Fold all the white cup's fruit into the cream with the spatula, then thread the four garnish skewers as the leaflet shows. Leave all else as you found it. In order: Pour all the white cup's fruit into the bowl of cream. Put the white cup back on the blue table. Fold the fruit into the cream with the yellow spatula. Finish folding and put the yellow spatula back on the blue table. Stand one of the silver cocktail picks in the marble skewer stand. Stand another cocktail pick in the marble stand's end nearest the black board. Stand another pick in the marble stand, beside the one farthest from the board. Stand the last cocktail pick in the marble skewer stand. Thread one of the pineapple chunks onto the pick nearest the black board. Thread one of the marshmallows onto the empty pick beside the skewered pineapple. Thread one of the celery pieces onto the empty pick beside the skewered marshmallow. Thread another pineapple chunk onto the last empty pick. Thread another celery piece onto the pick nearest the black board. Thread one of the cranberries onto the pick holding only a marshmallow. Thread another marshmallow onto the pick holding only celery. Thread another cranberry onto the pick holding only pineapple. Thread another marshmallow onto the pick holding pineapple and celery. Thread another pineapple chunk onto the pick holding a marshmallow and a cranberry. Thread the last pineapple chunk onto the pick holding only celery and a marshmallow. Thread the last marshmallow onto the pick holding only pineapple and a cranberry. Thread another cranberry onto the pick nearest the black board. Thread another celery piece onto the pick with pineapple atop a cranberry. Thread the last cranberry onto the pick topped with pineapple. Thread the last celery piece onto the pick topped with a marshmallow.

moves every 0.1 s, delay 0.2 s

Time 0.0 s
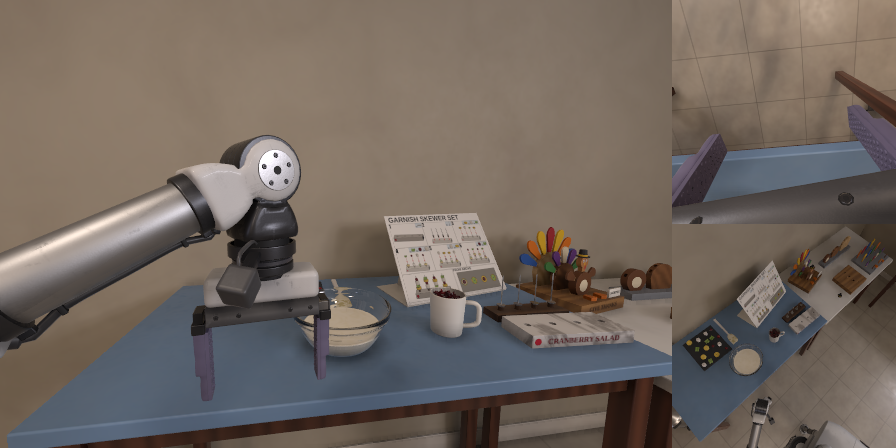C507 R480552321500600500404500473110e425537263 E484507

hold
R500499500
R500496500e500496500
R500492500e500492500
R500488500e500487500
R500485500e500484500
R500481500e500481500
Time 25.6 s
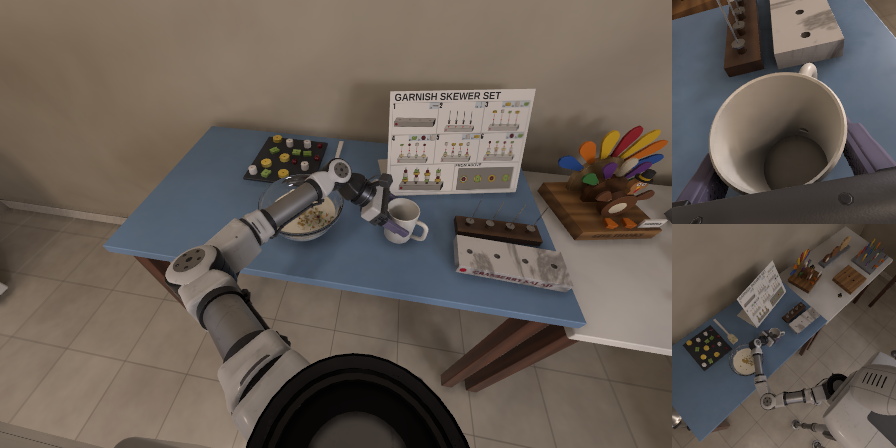C549 R547635373582555485482500402080e442602310 E510549

hold
hold
hold
hold
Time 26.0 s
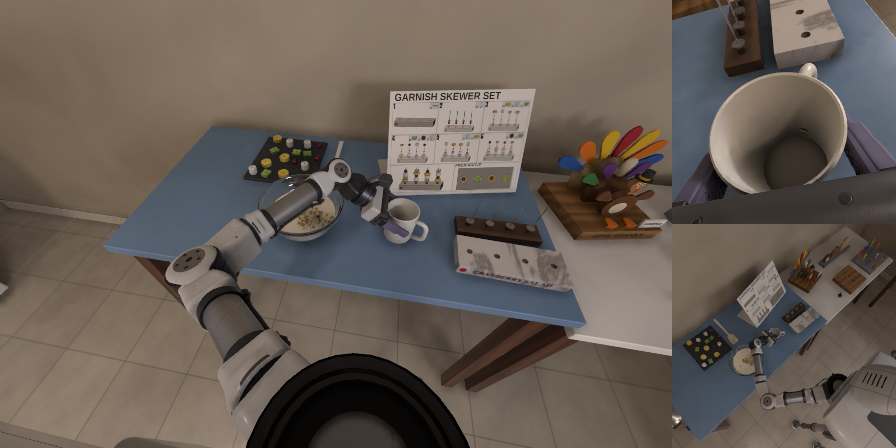C549 R547635373582555485482500402104e442602310 E510549

hold
hold
R498498500
R494495501
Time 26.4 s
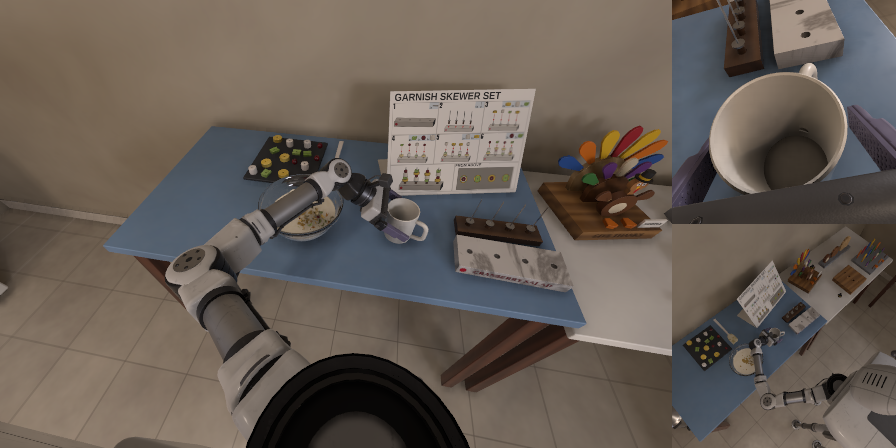C549 R547635373582555485482500402110e442602310 E510549

R486488502
R478479504
R472473505
R471472505
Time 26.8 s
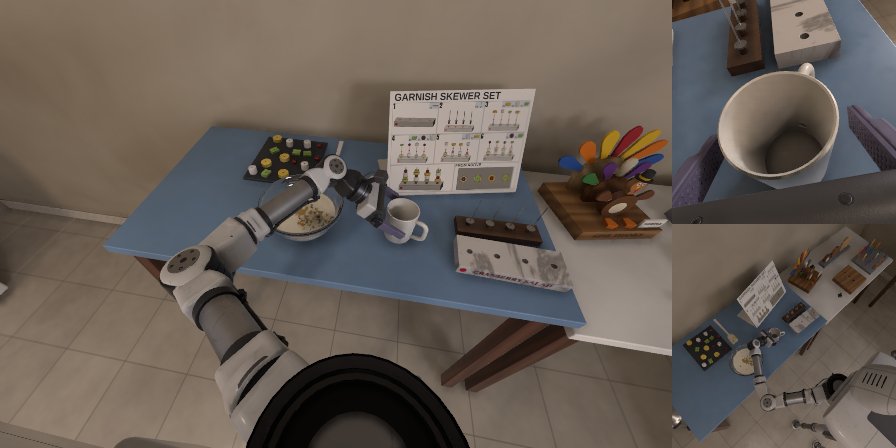C549 R540629374582555485482500402110e439600309 E510549

R475477505
R484484504
R491491502
hold
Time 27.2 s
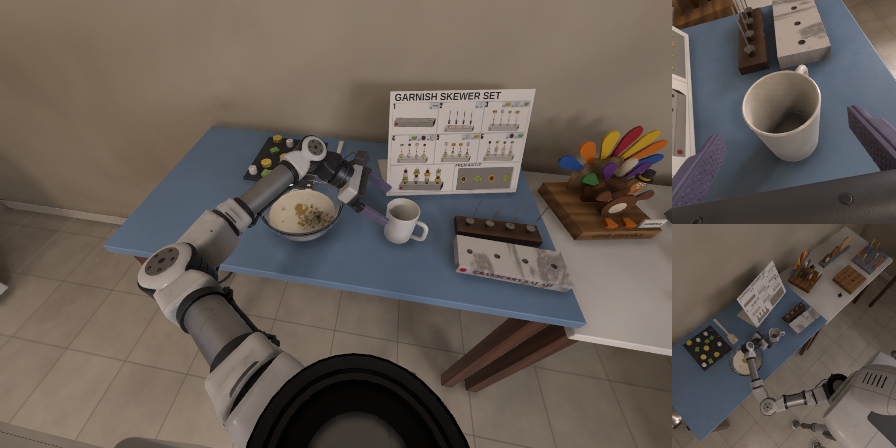C549 R531620375582555485482500402110e436595306 E510549

hold
hold
B502502500
B508506500
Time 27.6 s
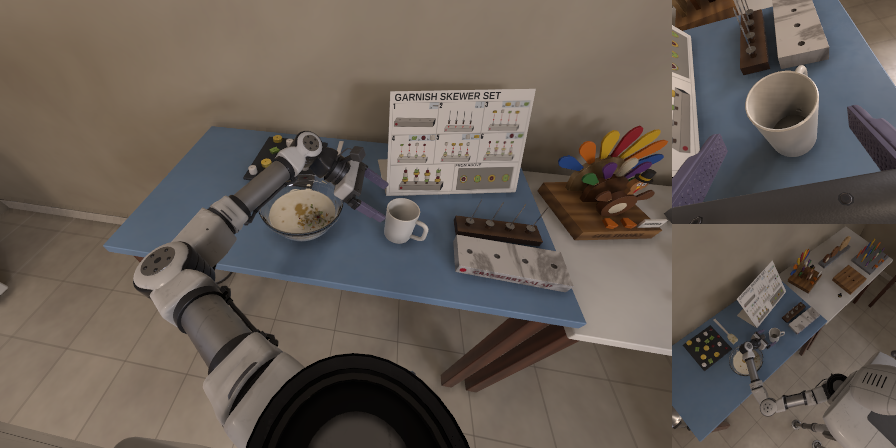C549 R530620375582555485482500402110e435595306 E510549

B516511500
B525517500
B534522500
B541527500
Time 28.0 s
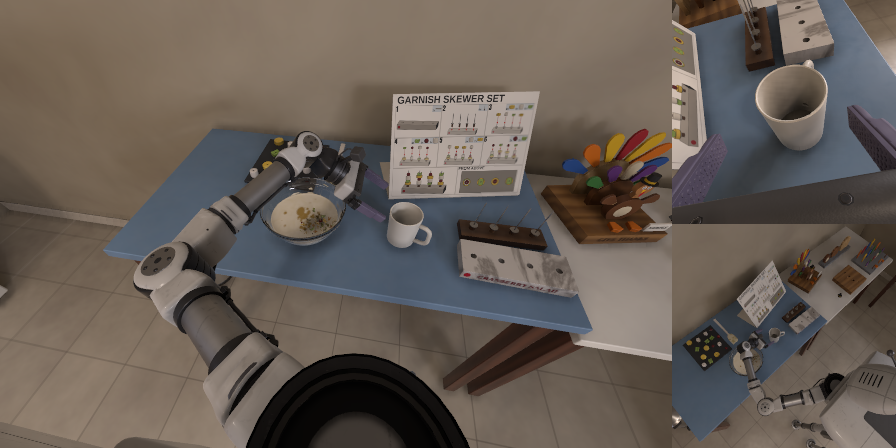C549 R530620375582555485482500402110e436595305 E510549

B547531500
B551534499
B555536499
B557538500
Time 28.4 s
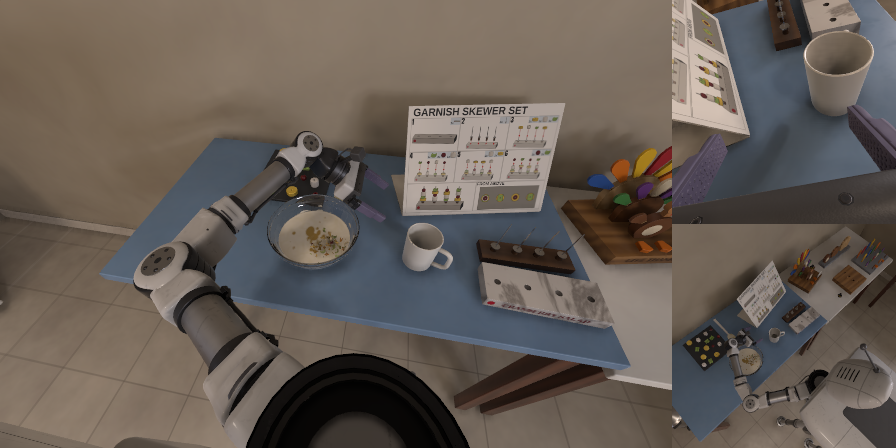C549 R530620375582555485482500402110e435595306 E510549

B557539500
B556538500
B554536499
B551533499
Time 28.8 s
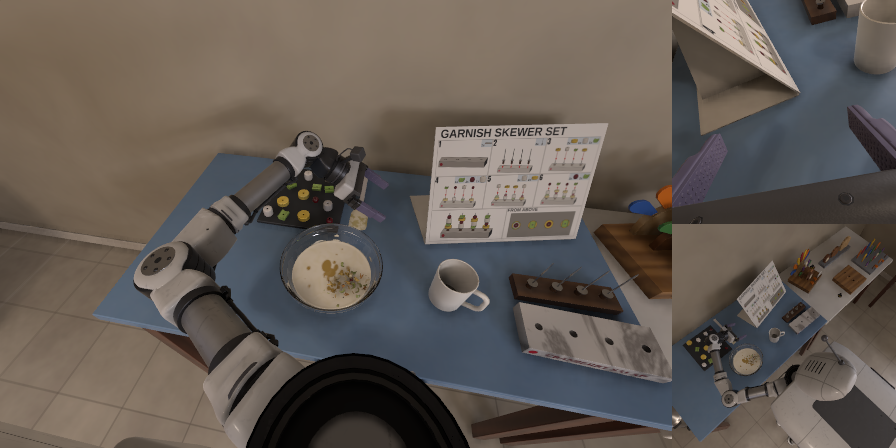C549 R530620375582555485482500402110e437595303 E510549

B546530500
B540527500
B532522500
B524516500
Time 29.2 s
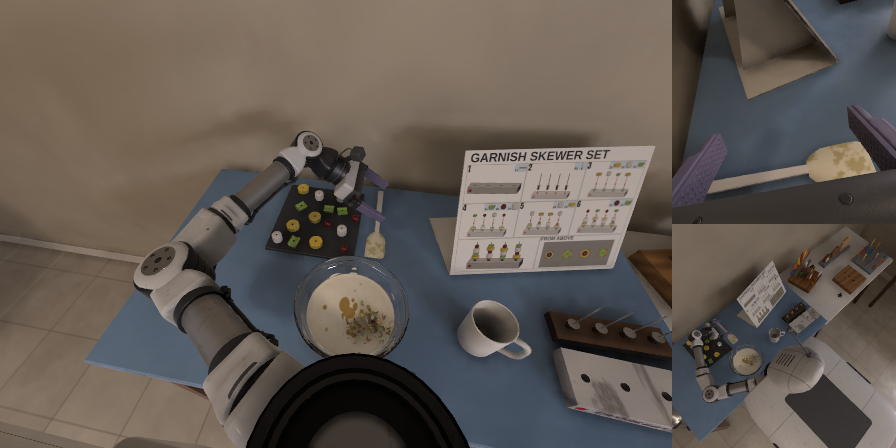C549 R530620375582555485482500402110e437595304 E510549

B516511500
B508505500
hold
hold
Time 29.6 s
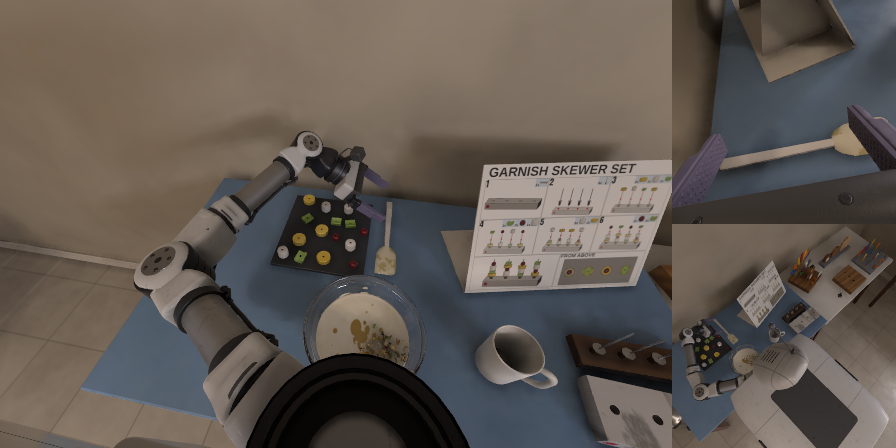C549 R530620375582555485482500402110e436595306 E510549

hold
hold
R500501498500503501460
R500500494501507502460
